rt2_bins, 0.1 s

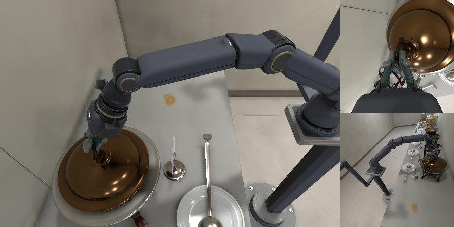R 778 195 330, 53 15 -83, -74 -39 -55, 11. Camera 550 467 773, 7 -64 -76, -100 -5 -5

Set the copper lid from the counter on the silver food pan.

0 128 128 124 128 129 128 254
